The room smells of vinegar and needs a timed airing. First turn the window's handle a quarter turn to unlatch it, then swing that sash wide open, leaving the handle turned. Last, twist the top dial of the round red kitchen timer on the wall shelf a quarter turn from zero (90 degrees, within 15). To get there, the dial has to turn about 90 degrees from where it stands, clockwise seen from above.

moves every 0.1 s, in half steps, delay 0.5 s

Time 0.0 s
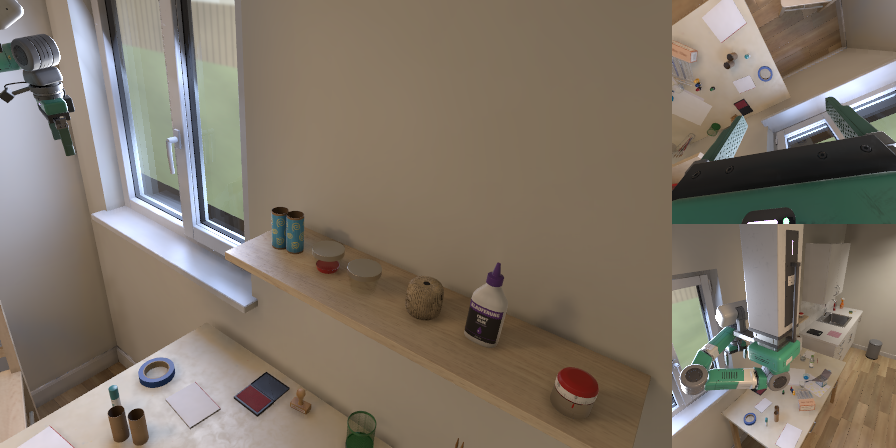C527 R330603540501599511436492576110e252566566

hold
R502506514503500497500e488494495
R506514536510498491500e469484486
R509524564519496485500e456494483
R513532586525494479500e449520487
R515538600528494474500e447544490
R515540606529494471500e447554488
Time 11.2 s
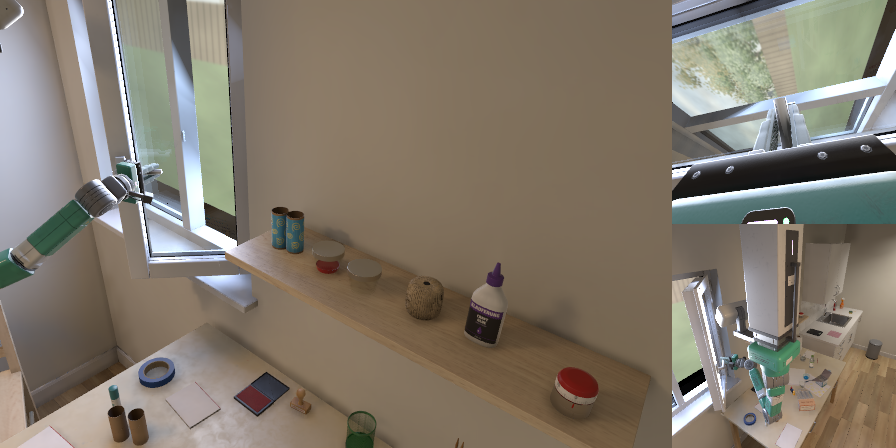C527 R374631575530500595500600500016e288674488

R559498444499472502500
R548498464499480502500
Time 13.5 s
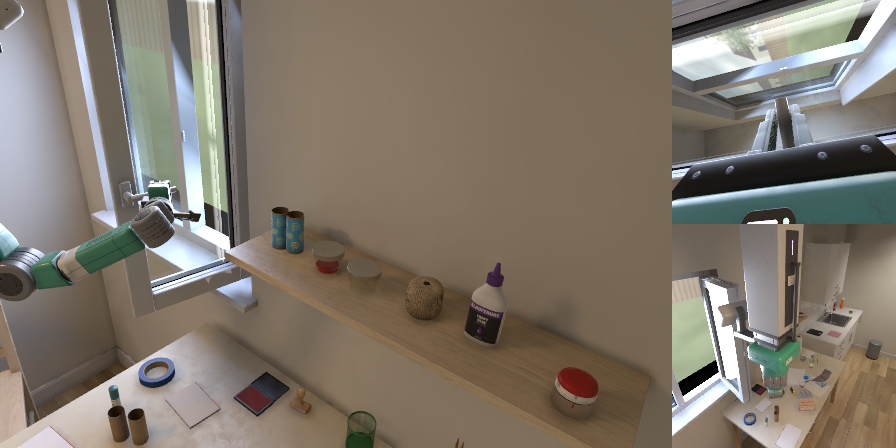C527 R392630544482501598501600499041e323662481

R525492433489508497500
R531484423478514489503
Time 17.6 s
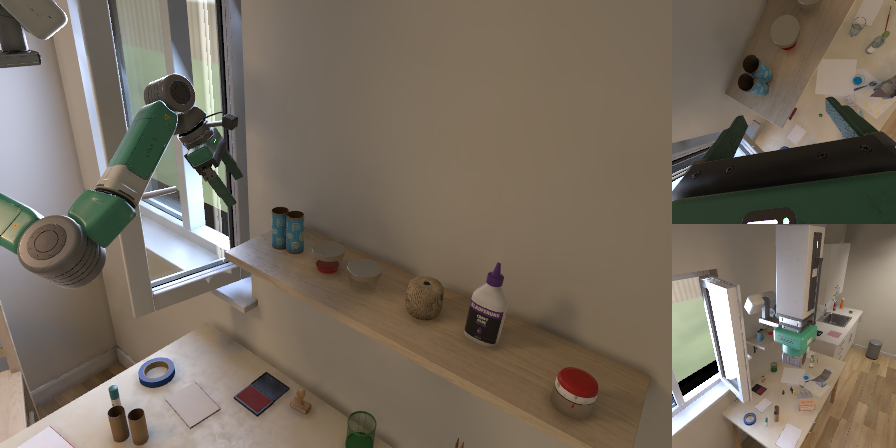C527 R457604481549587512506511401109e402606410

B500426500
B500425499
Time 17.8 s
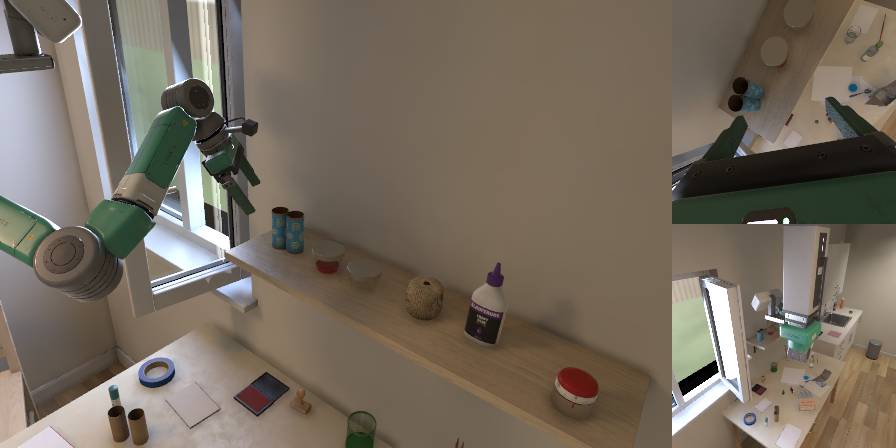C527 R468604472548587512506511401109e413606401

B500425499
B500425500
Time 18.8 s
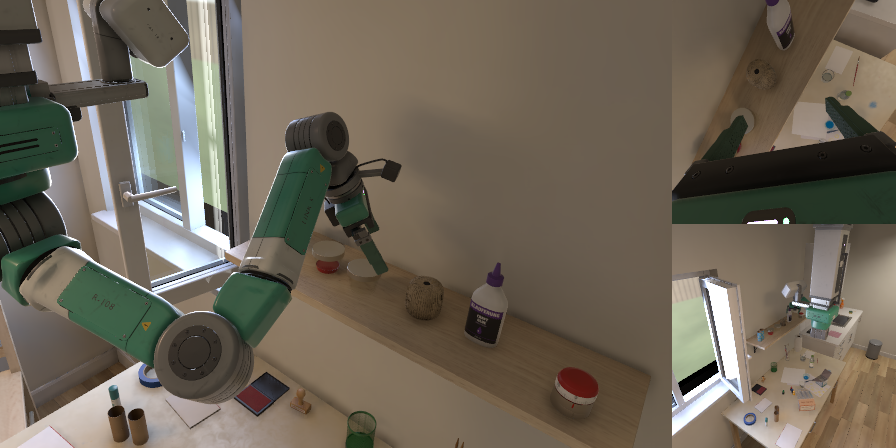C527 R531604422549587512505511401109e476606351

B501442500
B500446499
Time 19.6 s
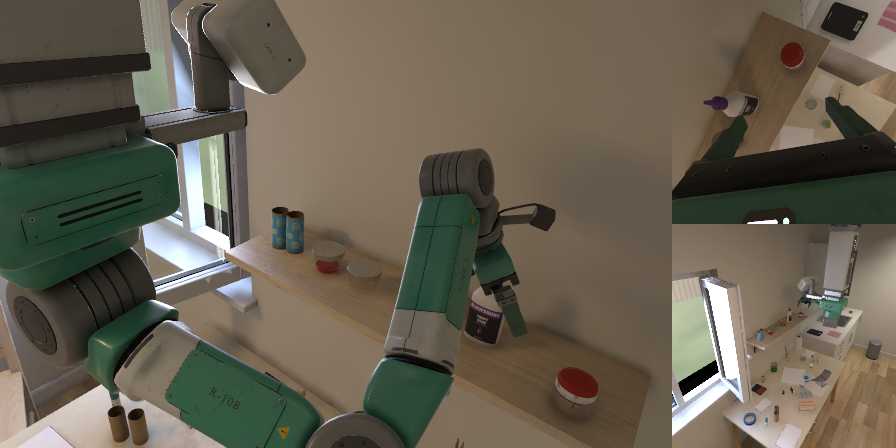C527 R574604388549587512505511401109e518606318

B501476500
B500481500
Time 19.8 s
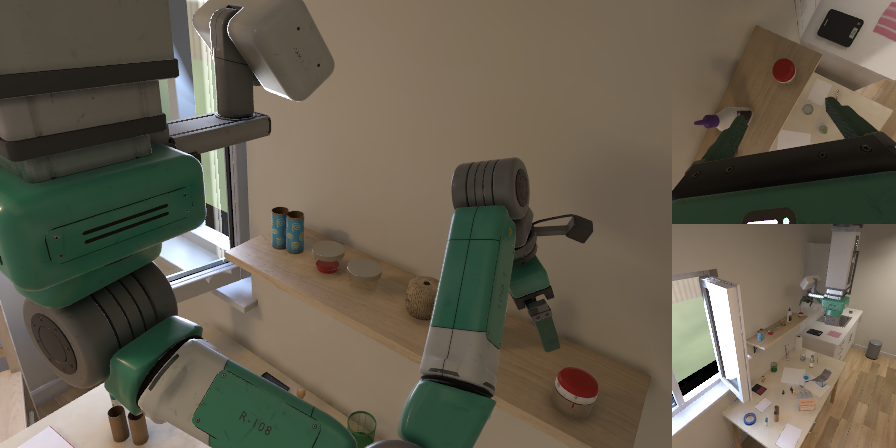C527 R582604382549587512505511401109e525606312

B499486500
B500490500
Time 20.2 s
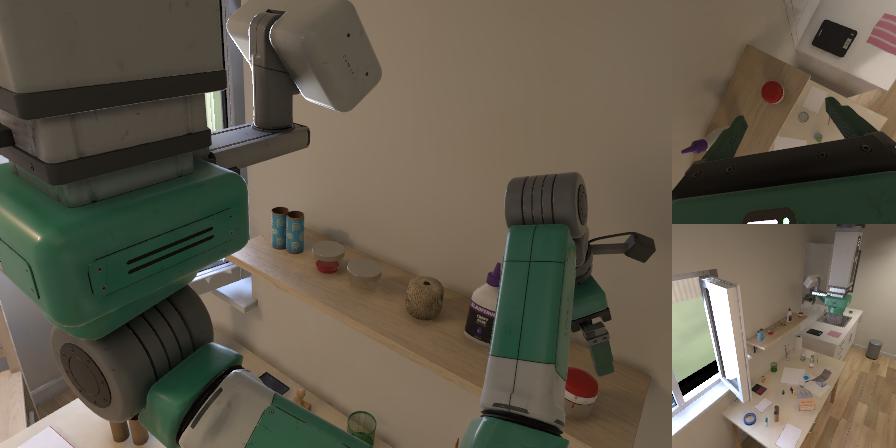C527 R593604373549587512505511401109e536606304

hold
hold
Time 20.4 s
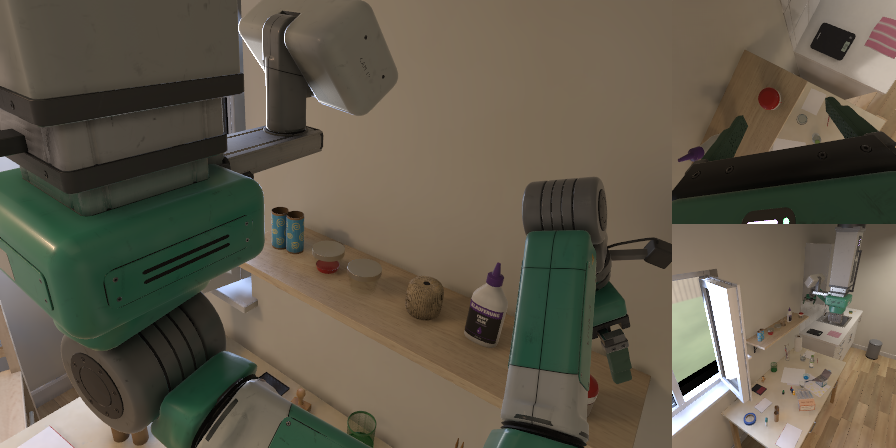C527 R596604371549587512505511401109e538606302

hold
R508514514498500507500e505486505
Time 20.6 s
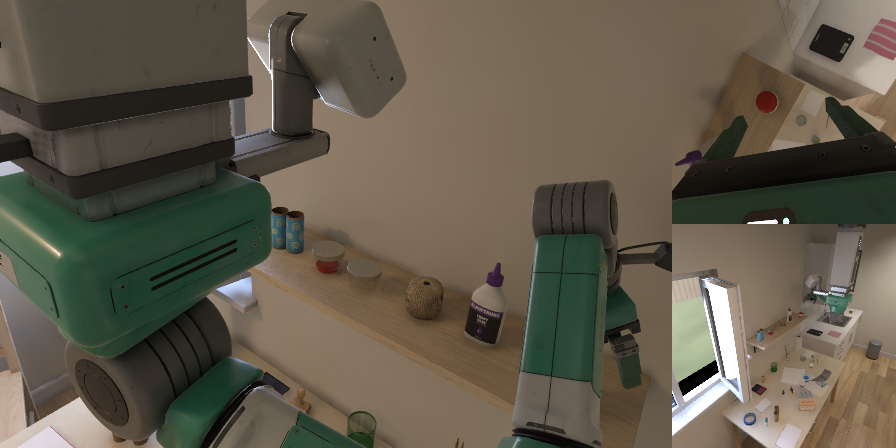C527 R598604370549587512505511401109e539606301

R515528533495500514500e514466515
R525546551494500522500e522446527
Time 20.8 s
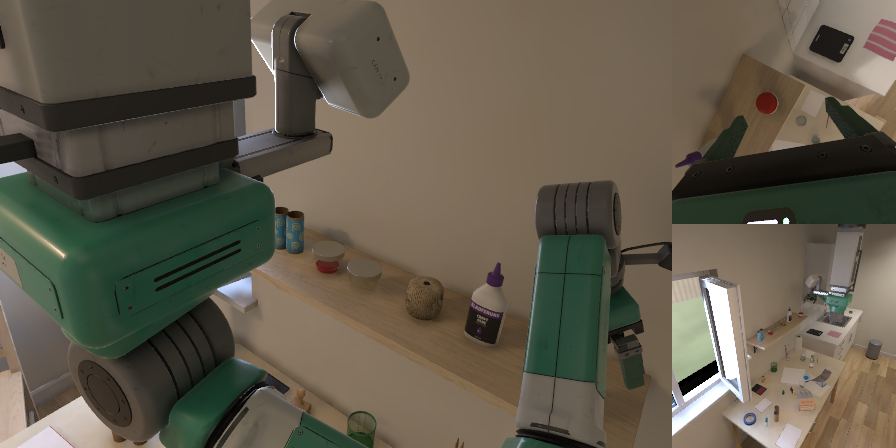C527 R598604370549587512505511401109e539606301

R527558561493498529500e528432542
R529562559493498533500e526430549
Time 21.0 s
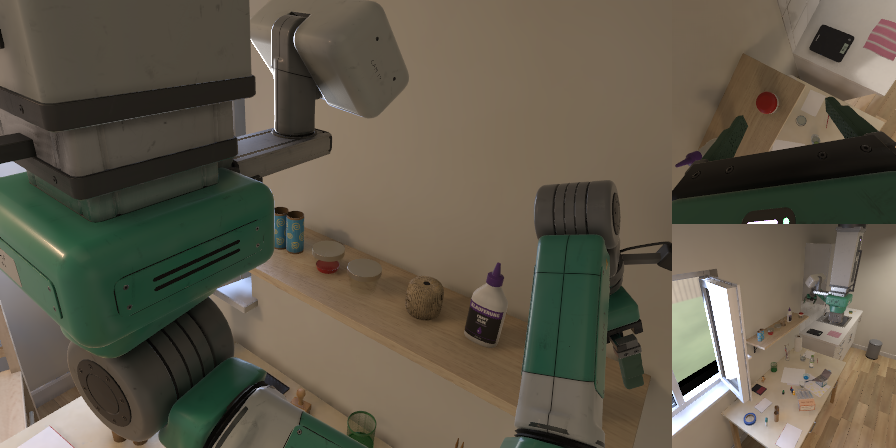C527 R598604370549587512505511401109e539606301

R525562551493500535500e527452567
R518560543493500535500e523480575
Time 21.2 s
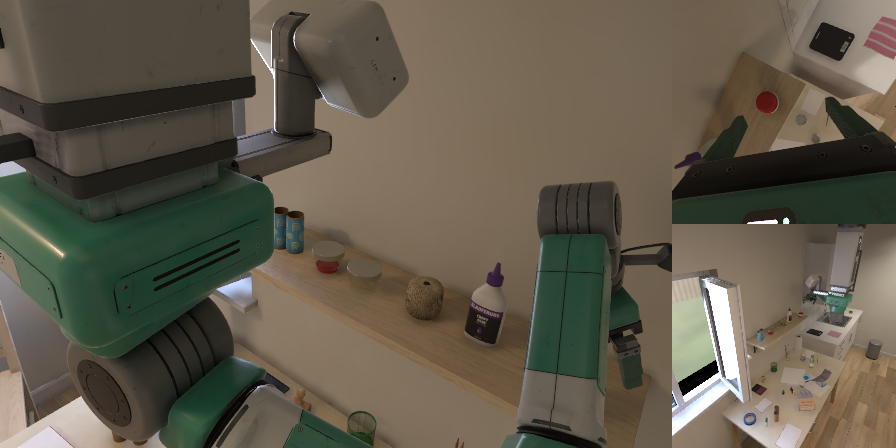C527 R599606372546588511505510401109e539605301

R512560536493500533500
R506552523492498531500
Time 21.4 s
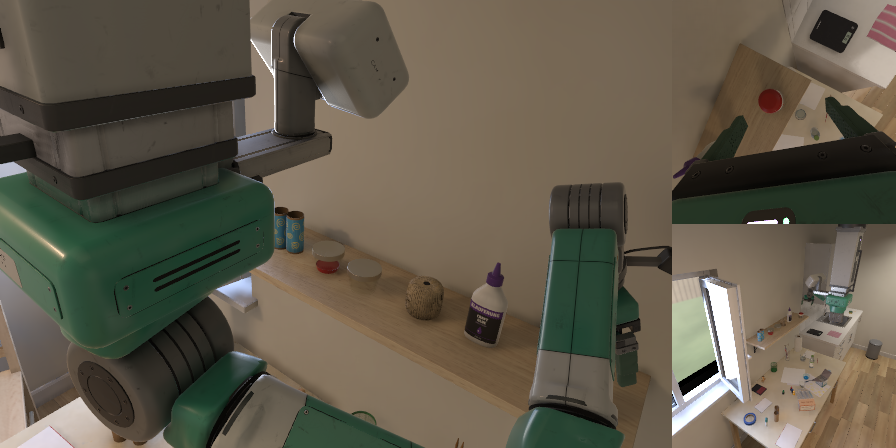C527 R602612379536593508504507400109e543597306

R502544514492498525500
R500536508496500516500
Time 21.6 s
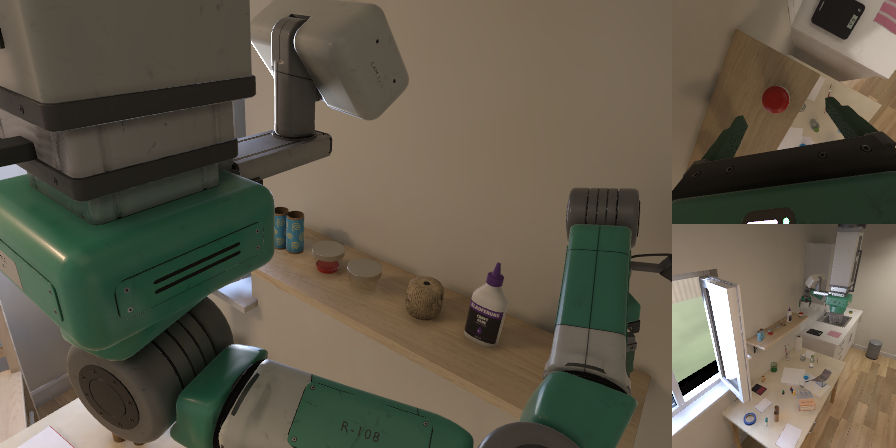C527 R605619384524597506504505400109e546591312

R499530504
R501518502
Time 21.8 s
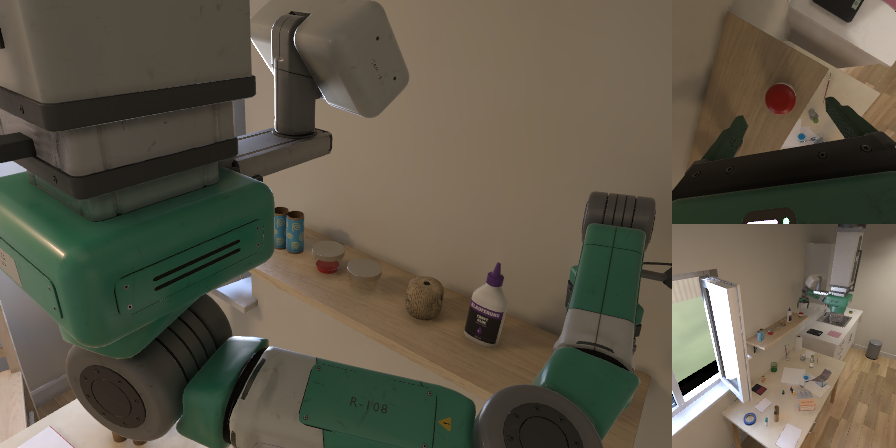C527 R606625388513599503503503400109e548591320

R502506499500500500500
hold
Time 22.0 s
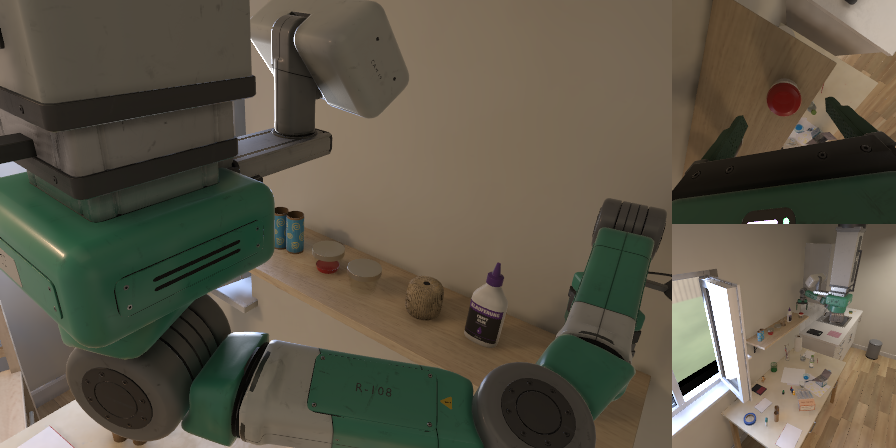C527 R606629389503600501504501400109e549591326

hold
hold
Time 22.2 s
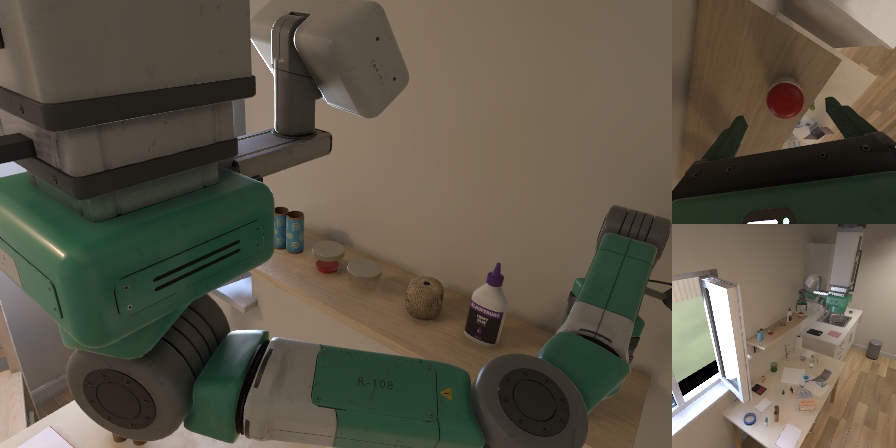C527 R606632390500600500503500400109e549592327

R499512498500500500472
R501526498
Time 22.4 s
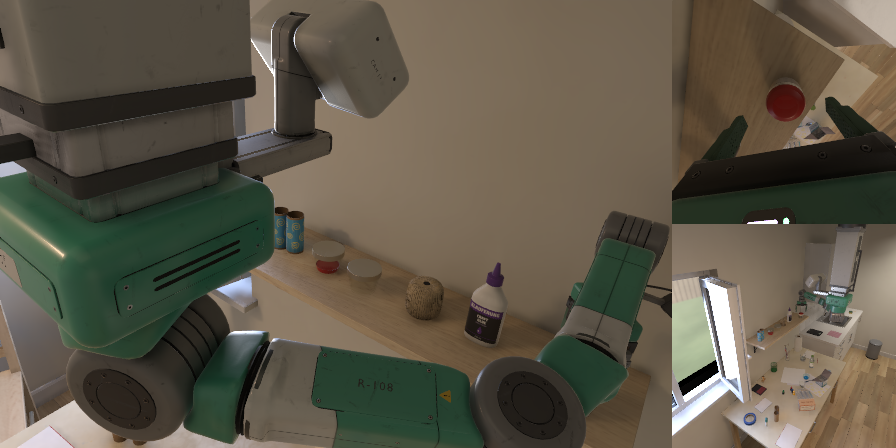C527 R606633390500600500503500400109e549593328

R501538498
R501538498
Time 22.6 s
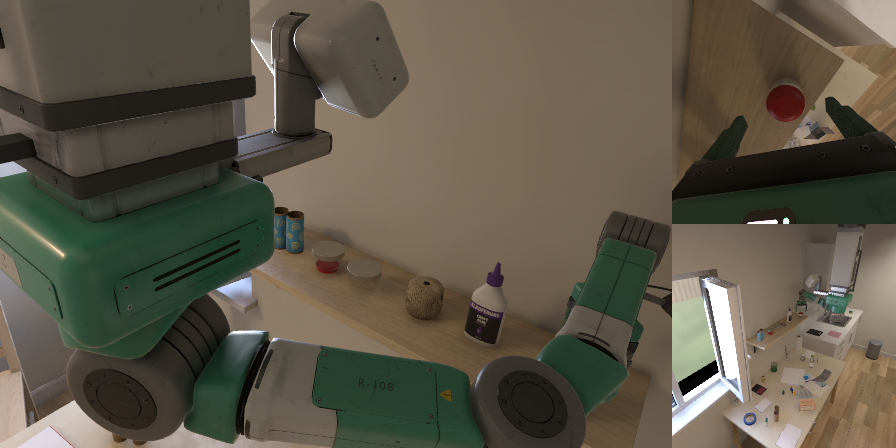C527 R606633390500600500503500400109e549593328

R501532498
R500522500
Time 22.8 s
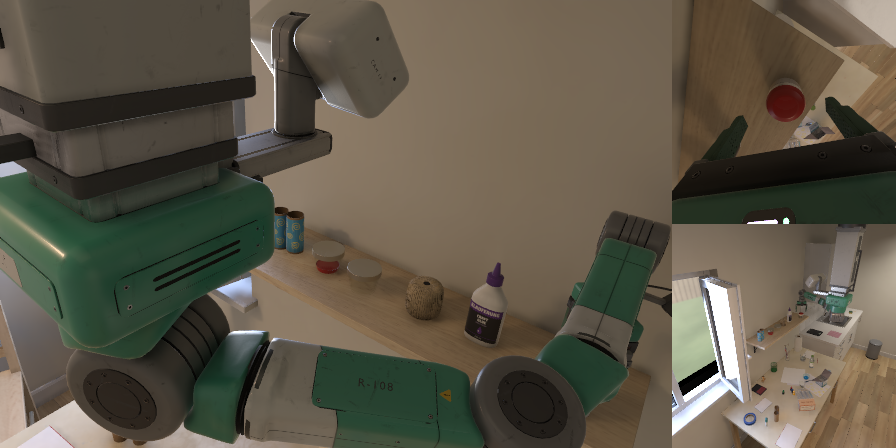C527 R606633390500600500503500400106e549593328

R500512500
hold
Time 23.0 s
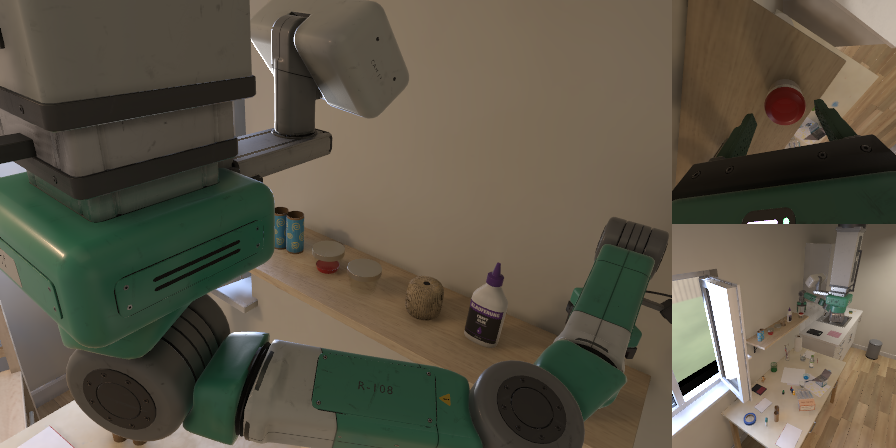C527 R606637389500600500503500400081e548595328

hold
R500500500500500500460
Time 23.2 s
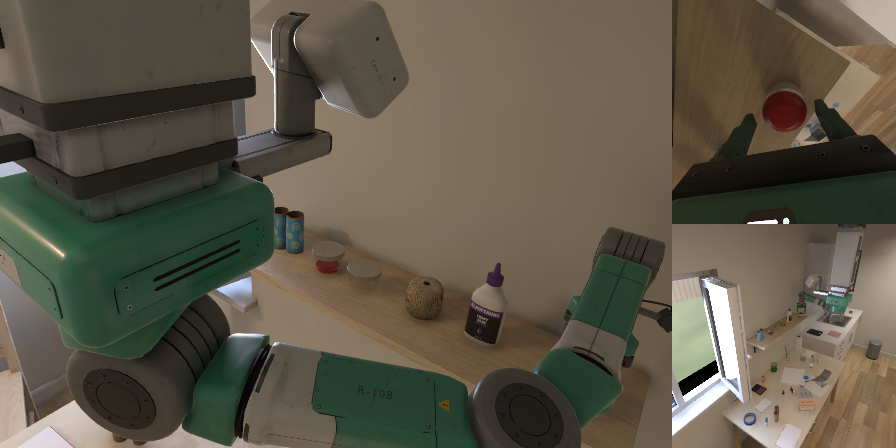C527 R607641389500600500503500400081e548597327

R500500500500500500460
R500500500500500500460
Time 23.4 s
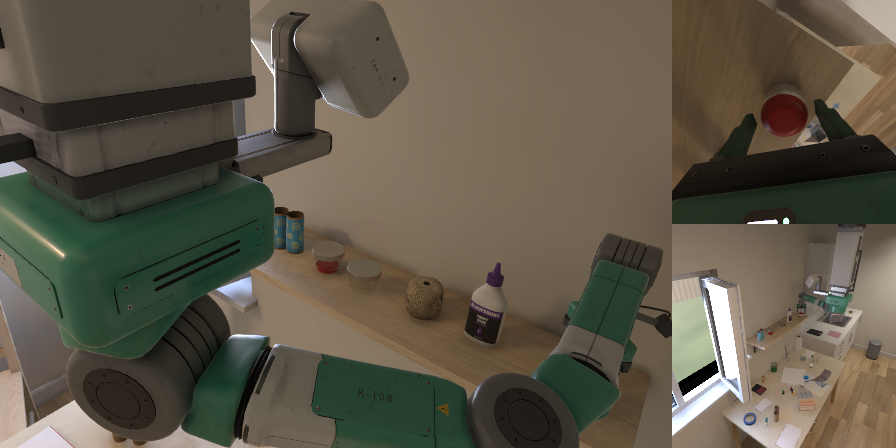C527 R606642389500600500503500400081e548598327

R500500500500500500490
R500500500500500500490
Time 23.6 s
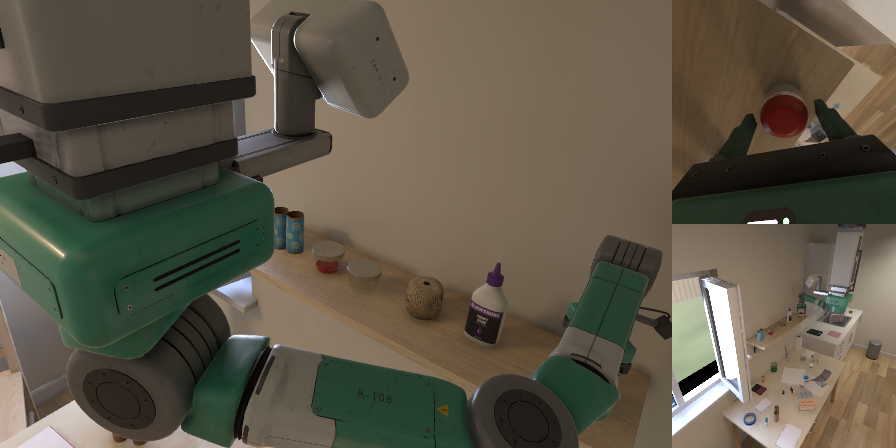C527 R607642389500600500503500400081e548598327

R500500500500500500490
hold
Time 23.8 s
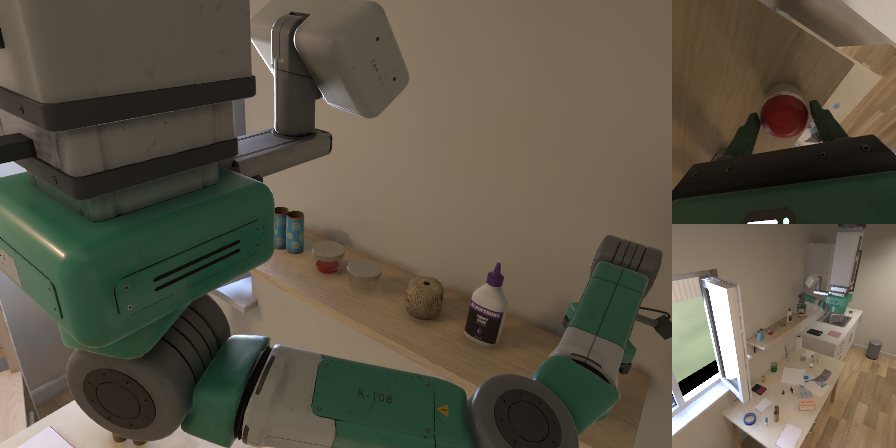C527 R607642389500600500503500400060e548598327

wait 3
R500502500
R500508500
R500514500
R500518500
R500520500
hold
R500522500500508500500
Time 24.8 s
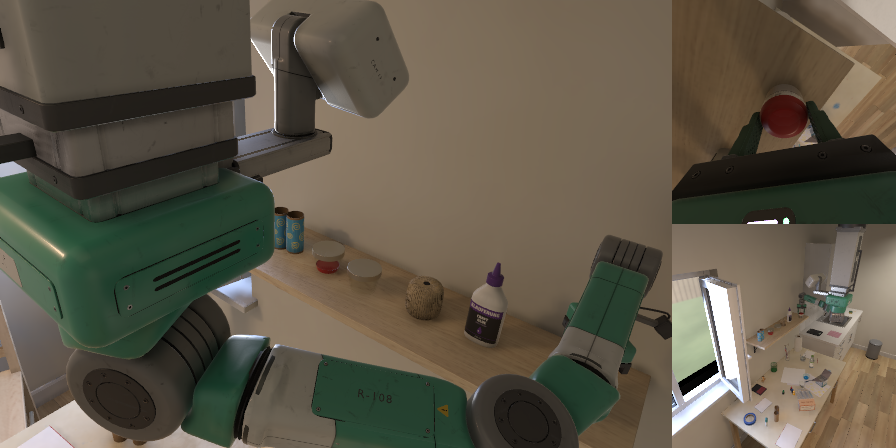C527 R607642389500600500503500400060e548598327

R500522500500524500500
R500522500500548500500
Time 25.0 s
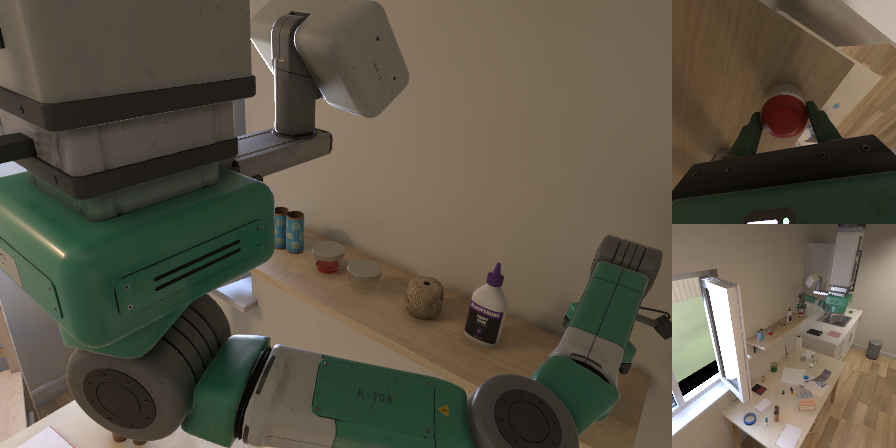C527 R607642389500600500503500400060e548599327

R500520500500574500500
R501520502500590500500
R501522502500596500500
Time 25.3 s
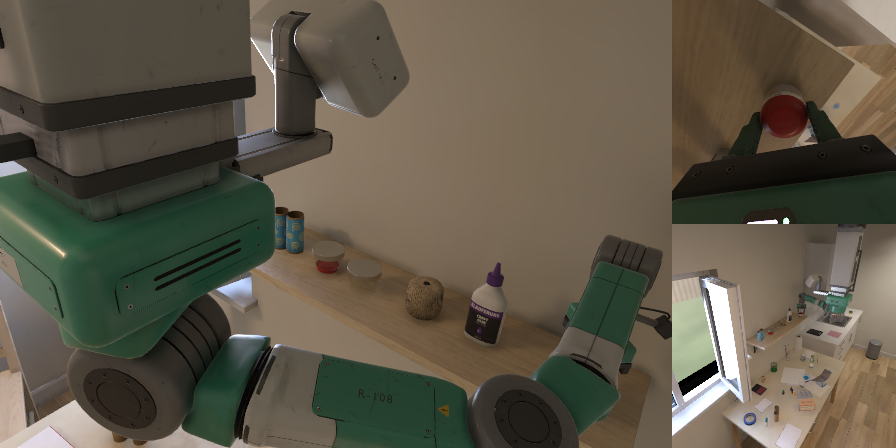C527 R607642389500600500503500400060e548599327

R499520502500596500500
R499520502499596498500
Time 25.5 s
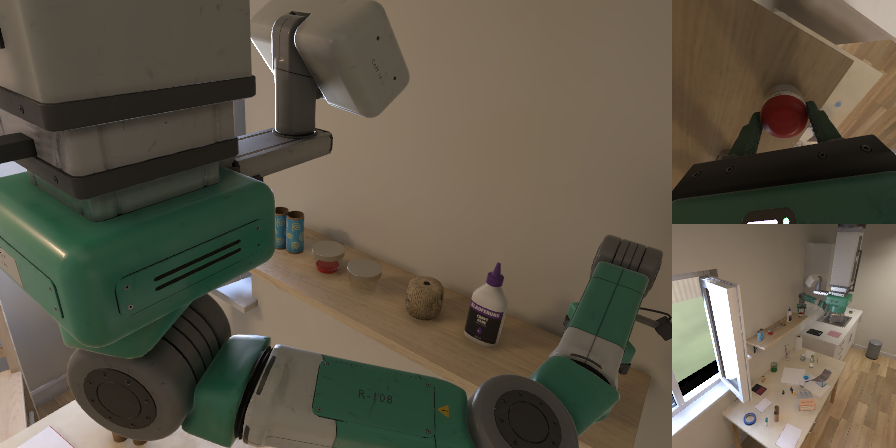C527 R607642389500600500493500400060e548599327

R499520502499596498500
R501520502500598500500
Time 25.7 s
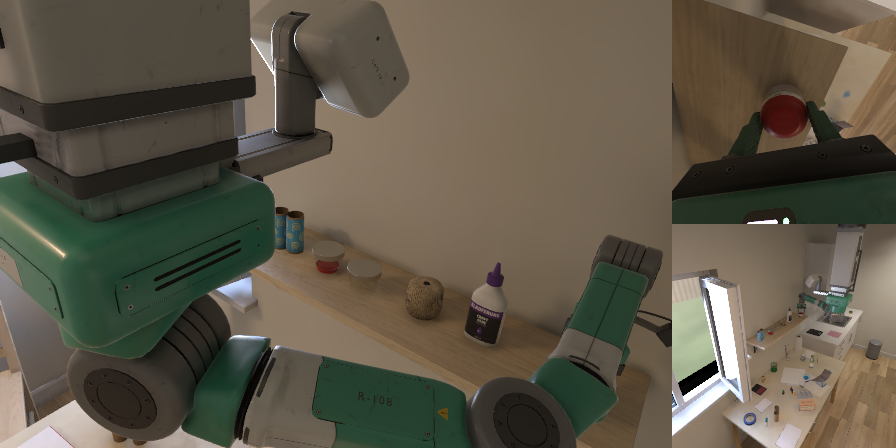C527 R607642389500600500474500403060e548600328

R501522502500588500500
R501520502500570500500
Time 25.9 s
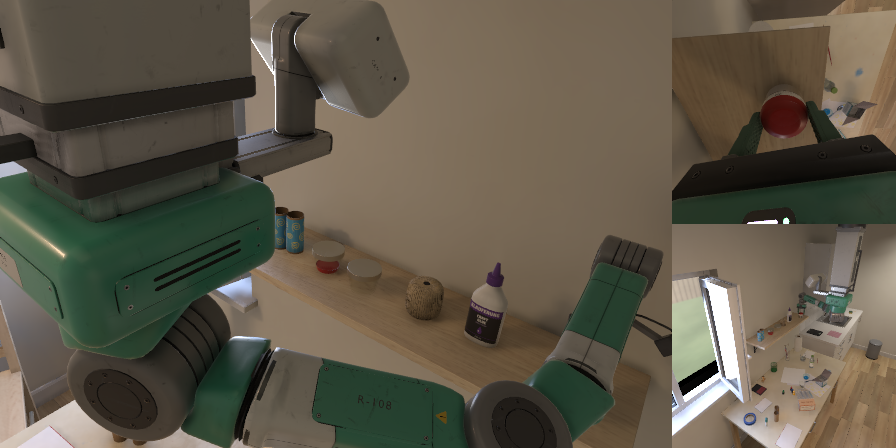C527 R607643389499600500438500421060e548603329

R499520502500546500500
R499520502500524500500
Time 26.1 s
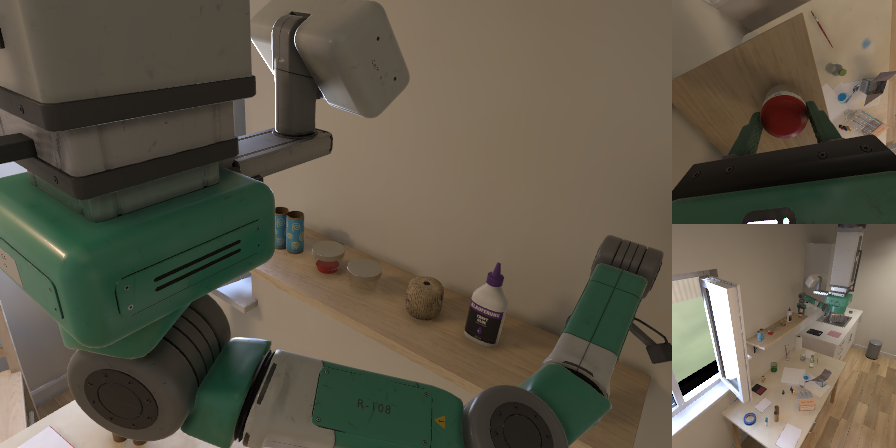C527 R607643389500600500417500445060e547604329

hold
hold
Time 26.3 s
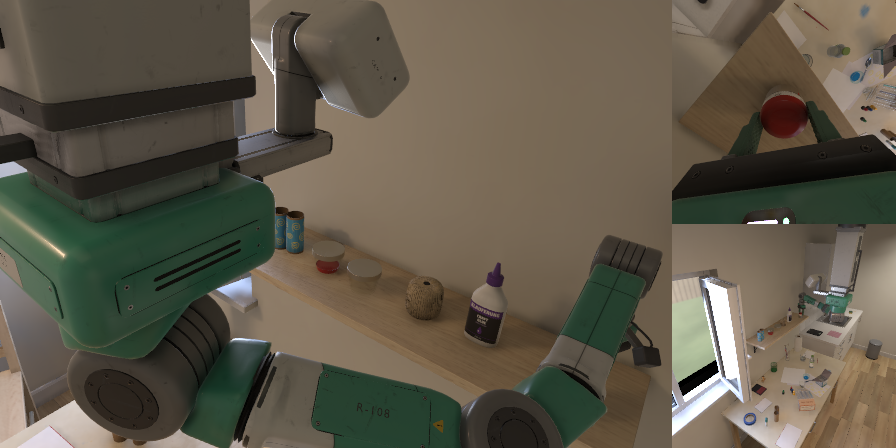C527 R607643389500600500403500475060e547606330

R501514502
R500508500500500500519
